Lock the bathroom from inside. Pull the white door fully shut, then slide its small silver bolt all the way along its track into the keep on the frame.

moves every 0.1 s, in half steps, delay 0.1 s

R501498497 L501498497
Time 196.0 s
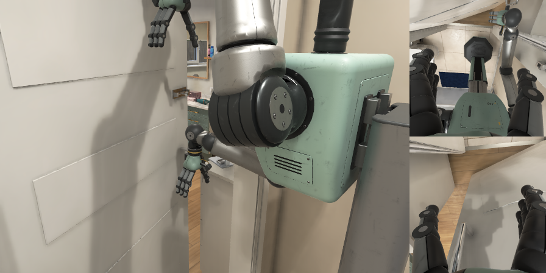C520 R490644499499600500430499429126t500425645i523574647m500574647r477574647e566607454 L477502457500600500571500571126t500576645i523426647m500426647r477426647e509448380

R500506489504500505500t500503500i500496500m500496500r500496500 L508504499t500496500i500504500m500504500r500504500
R497520475509500512500t500507500i500493500m500493500r500493500 L517512500502498499500t500495500i500505500m500505500r500505500
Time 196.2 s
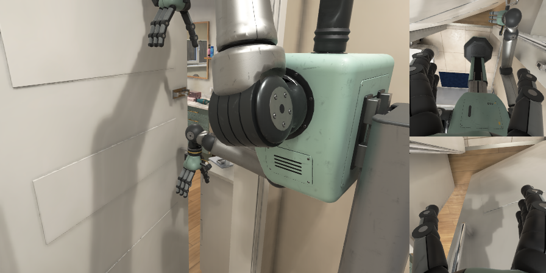C520 R489644499499600500430499429126t500425645i523573647m500573647r477573647e566607454 L477502457500600500571500571126t500576645i523426647m500426647r477426647e509448381

R497532463513498519500t500510500i500491500m500491500r500491500 L528520500504496500500t500495500i500505500m500505500r500505500
R495538453515498524500t500510500i500490500m500490500r500490500 L535522502504496500500t500496500i500504500m500504500r500504500
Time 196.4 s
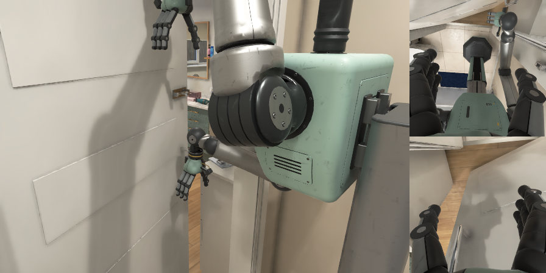C520 R489647496494600504430498429121t500430646i523568647m500568647r477568647e569609452 L480504458500600501570500571123t500571645i523431647m500431647r477431647e508448380

R496538450515498529500t500509499i500490499m500490499r500490499 L543526501504496500500t500496500i500505500m500505500r500505500
R499534456516498532500t500507499i500490499m500490499r500490499 L548528502504496500500i500504500m500504500r500504500
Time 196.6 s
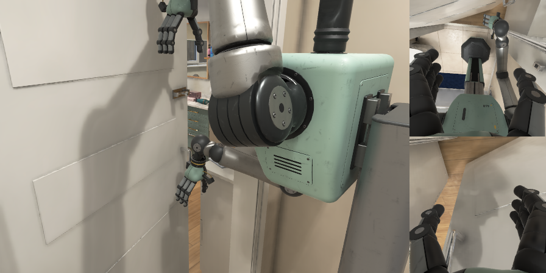C520 R488652491484598510430496428108t500436646i523561647m500561647r477561647e576612448 L484507458499600502569499572118t500569645i523433647m500433647r477433647e505448378

R500528466514498533500t500506500i500490500m500490500r500490500 L552530502506496500500t500497500i500504500m500504500r500504500
R501522474514498533500t500506500i500489500m500489500r500489500 L556532501508494499500t500497500i500504500m500504500r500504500
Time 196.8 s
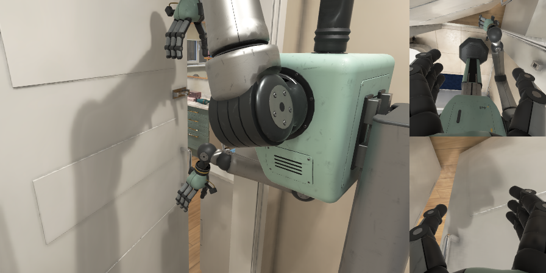C520 R488655487472595516432492427097t500440645i523555646m500555646r477555646e585614445 L489510459499600504568498573113t500567645i523436647m500436647r477436647e501448376

R501514487515498535500t500507500i500489500m500489500r500489500 L554532497508494499500t500497500i500504500m500504500r500504500
R502508495515498535500t500509500i500488500m500488500r500488500 L557532494508494499500t500497500i500504500m500504500r500504500
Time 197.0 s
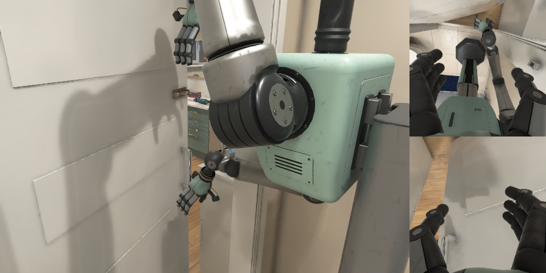C520 R487657485461590520433487427088t500443645i523548647m500548647r477548647e594616444 L495514459499600507566495575109t500565645i523439647m500439647r477439647e495449375

R504500505516500532500t500509500i500489500m500489500r500489500 L561532492512494498500t500497500i500504500m500504500r500504500
R506494515518502532500t500510500i500489500m500489500r500489500e556496507 L562532490514494497500t500497500i500504500m500504500r500504500
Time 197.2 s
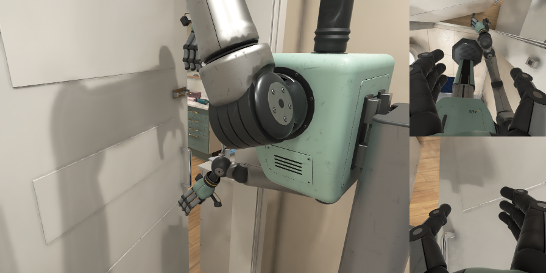C520 R487658485449582525435483425076t500447645i523541647m500541647r477541647e602616444 L502518459499599511564492576105t500564646i523441647m500441647r477441647e490450374

R506492521520502531500t500510500i500495500m500495500r500495500 L563536487515494499500t500496500i500504500m500504500r500504500
R505486526522502530500t500510499i500496500m500496500r500496500 L563538485516494498500i500504500m500504500r500504500
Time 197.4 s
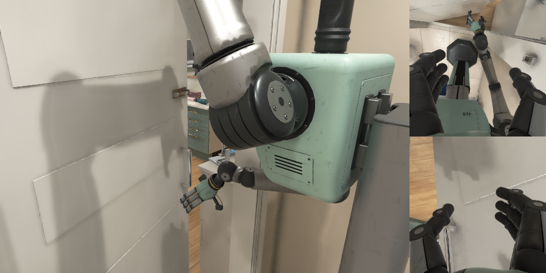C520 R488657488440574531437481425065t500453645i523535647m500535647r477535647e608616445 L509521458499599516563488577101t500562646i523443647m500443647r477443647e485452373

R507482531523502528500t500510499 L563540485518492496500t500496500i500504500m500504500r500504500
R508478533527504526500t500506500i500499500m500499500r500499500 L558540485517492494500t500496499i500504500m500504500r500504500
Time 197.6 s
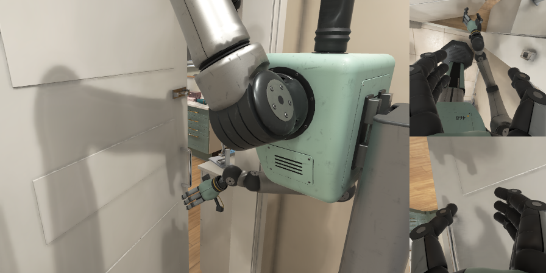C520 R488655491433564538438480424058t500458645i523534647m500534647r477534647e614615446 L516526457499597523560482578096t500560646i523446647m500446647r477446647e481453372

R506474534528506524500t500505500i500495500m500495500r500495500 L552540485517492494500t500496499i500504500m500504500r500504500
R507472536527508522500t500501500i500499500m500499500r500499500 L548540486518492491500t500496500i500505500m500505500r500505500e477514502
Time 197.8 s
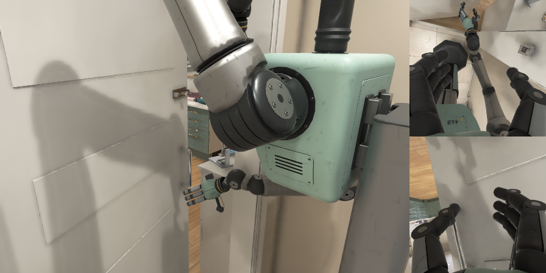C520 R489652495428553545439482423053t500462645i523533647m500533647r477533647e617614446 L522530456501596529558476578091t500557645i523448647m500448647r477448647e477455373

R507470536529508521500t500503500 L541540489519490489500t500496500i500505500m500505500r500505500
R506468534530510519500t500506499i500498499m500498499r500498499 L531540493519490489500t500496500i500505500m500505500r500505500
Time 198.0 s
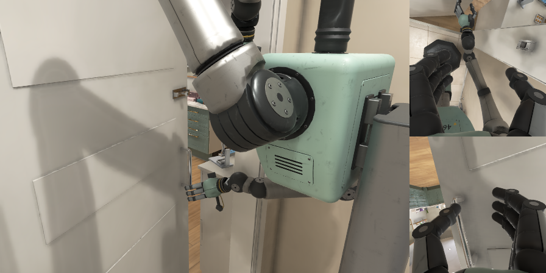C520 R489649500426542552438485423051t500463645i523531647m500531647r477531647e619614446 L527535455503593536554468578087t500555645i523451647m500451647r477451647e475457373

R507466531530510519500t500512498i500495499m500495499r500495499 L522538501519488489500t500496500i500505500m500505500r500505500
R507464531530512517500t500500501i500501500m500501500r500501500 L510538509519486487500t500496500i500505500m500505500r500505500
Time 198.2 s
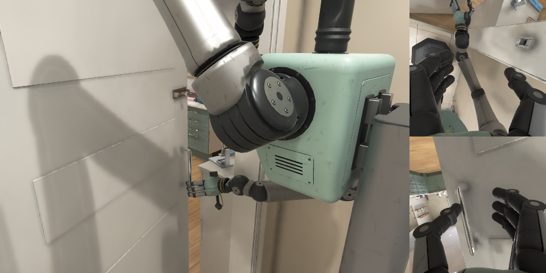C520 R490645504425531559436489424047t500466644i523530646m500530646r477530646e619614446 L530540455505590543549460578082t500553645i523454647m500454647r477454647e473459374

R508464527529512515500t500498501 L502534512518488485500t500495500i500505500m500505500r500505500
R508466521526510512500 L496530512514488486500t500495500i500505500m500505500r500505500
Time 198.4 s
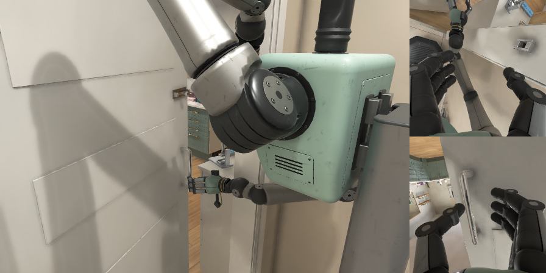C520 R491641508427519565433494426043t500469645i523530646m500530646r477530646e618614445 L531544456507587550542452577077t500551645i523457647m500457647r477457647e470461375

R507474512520508508500 L493522511511490490500t500495500i500505500m500505500r500505500
R505480509515508507500 L496516508508494493500t500495500i500505500m500505500r500505500
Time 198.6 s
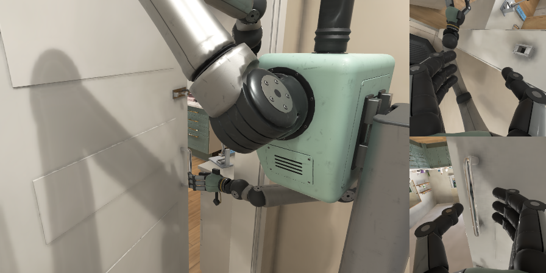C520 R492638510428510569431498428047t500467645i523532646m500532646r477532646e617615444 L530547458509584554536447576071t500548645i523459647m500459647r477459647e468463377

R504488505 L501508502505496496500t500496500i500505500m500505500r500505500
R502494499503502501500 Lt500495500i500505500m500505500r500505500
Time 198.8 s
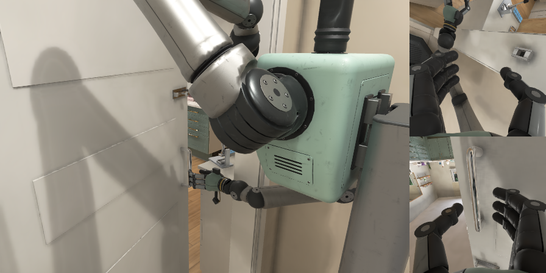C520 R492636511430506571429499429048t500467645i523532646m500532646r477532646e615615444 L530548459510582556534444576067t500547645i523462647m500462647r477462647e466465378

Lt500495500i500505500m500505500r500505500
Lt500495500i500505500m500505500r500505500
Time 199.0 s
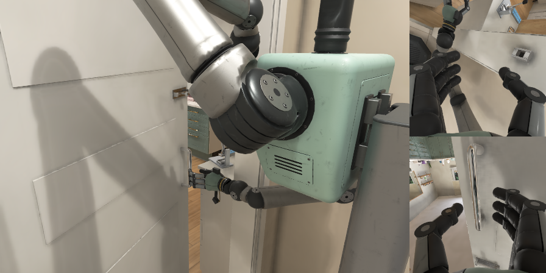C520 R492635511430505571429500430048t500467645i523532646m500532646r477532646e615615443 L530548459510582557533443575061t500544645i523465647m500465647r477465647e466465378

Lt500495500i500505500m500505500r500505500
L499500498t500495500i500505500m500505500r500505500
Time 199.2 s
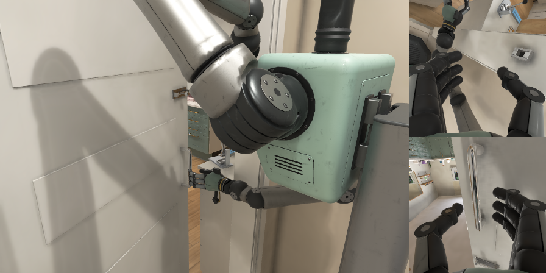C520 R492635511430505571429500430048t500467645i523532646m500532646r477532646e615615443 L530548459510582557533443575055t500541645i523468647m500468647r477468647e466465378

Lt500495500i500505500m500505500r500505500
L500498496t500495500i500505500m500505500r500505500
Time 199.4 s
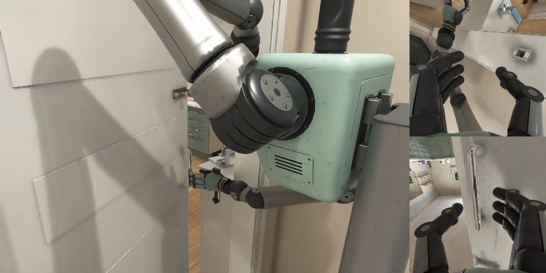C520 R492635511430505571429500430048t500467645i523532646m500532646r477532646e615615443 L530548459510582557533443576050t500538645i523471647m500471647r477471647e466465378

R501496497 L500498496t500495500i500506500m500506500r500506500
Lt500495500i500505500m500505500r500505500
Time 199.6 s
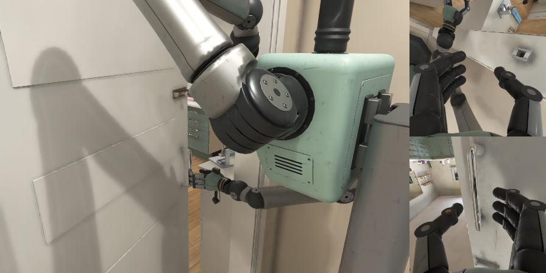C520 R492635511430505571429500430048t500467645i523532646m500532646r477532646e615615443 L530548459510582557533443576044t500536645i523474647m500474647r477474647e466465378

Lt500495500i500505500m500505500r500506500
Lt500495500i500505500m500506500r500506500
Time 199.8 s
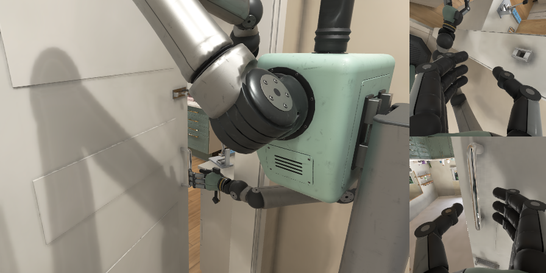C520 R492635511430505571429500430048t500467645i523532646m500532646r477532646e615615443 L530548459510582557533443575039t500534645i523476647m500476647r477476647e465465378

Lt500494500i500505500m500505500r500506500
Lt500494500i500506500m500506500r500506500
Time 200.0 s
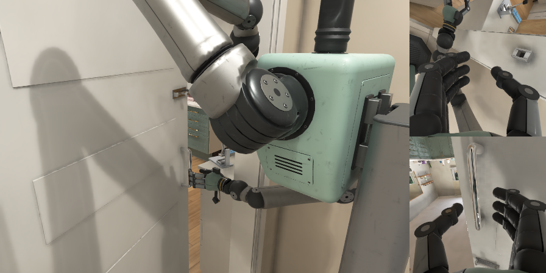C520 R492635511430505571429500430048t500467645i523532646m500532646r477532646e615615443 L530548459510582557533443576032t500530645i523480647m500480647r477481647e465465378

Lt500494500i500506500m500506500r500506500
Lt500494500i500506500m500506500r500506500
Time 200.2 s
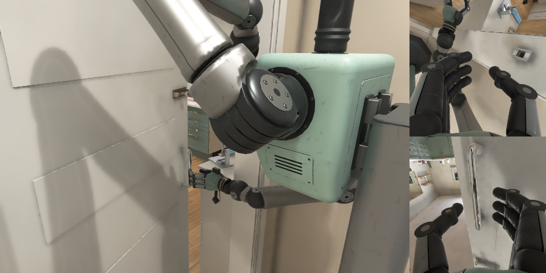C520 R492635511430505571429500430048t500467645i523532646m500532646r477532646e615615443 L530548459510582557533443576026t500527645i523483647m500483647r477484647e465465378

Rt500501500 Lt500494500i500506500m500506500r500506500
R494498507t500504500i500496500m500496500r500496500 Lt500494500i500506500m500506500r500506500
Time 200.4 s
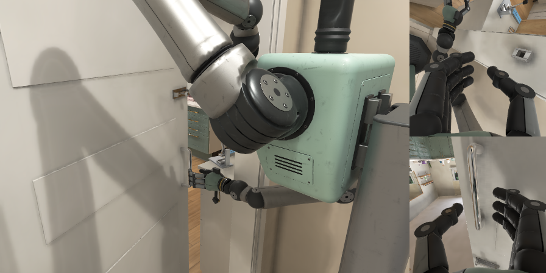C520 R492635511430505571429500430048t500467645i523532646m500532646r477532646e615615443 L530548459510582557533443576019t500524645i523487647m500487647r477488647e465465378

R485496518t500505500i500495500m500495500r500495500 Lt500494500i500506500m500506500r500506500
R477494530t500505500 Lt500494500i500506500m500506500r500506500
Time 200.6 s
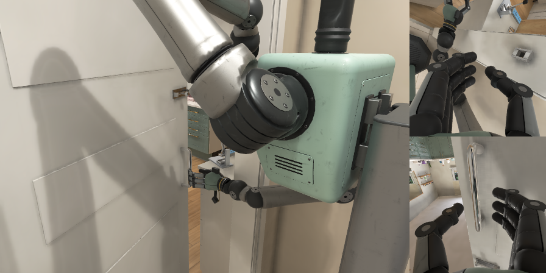C520 R491635512430505571429500430044t500468645i523530646m500530646r477530646e614615444 L530548459510582557533443576012t500520645i523490647m500491647r477491647e465465378

R471494536t500505500i500495500m500496500r500496500 Lt500494500i500505500
R471496532t500505500i500496500m500496500r500496500 Lt500494500
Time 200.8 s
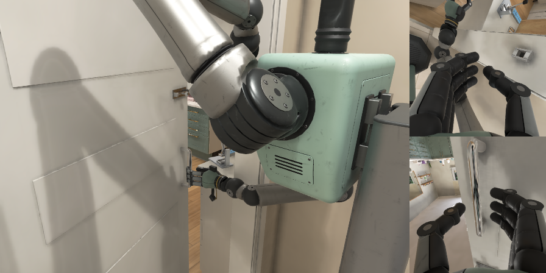C520 R488635516430505571428500430039t500471645i523527646m500527646r477527646e612615446 L530548459510582557533443576005t500517645i523494647m500494647r477494647e465465378

R476496526t500505500i500496500m500496500r500496500 Lt500494500
R482496520t500505500i500496500m500496500r500496500 Lt500494500
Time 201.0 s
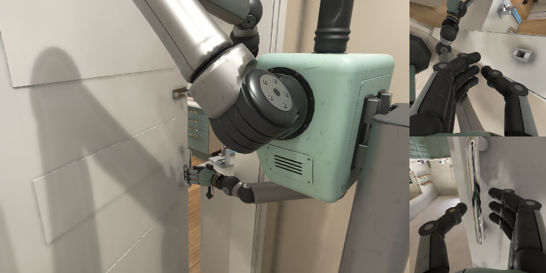C520 R485635520430505571429500430034t500474645i523525646m500525646r477525646e608615448 L530548459510582557533443576001t500514645i523496647m500495647r477496647e465465378

R486496514t500505500i500496500m500496500r500496500 Lt500494500
R492498507t500505500i500496500m500496500r500496500 Lt500498499i500501499m500501499r500500499
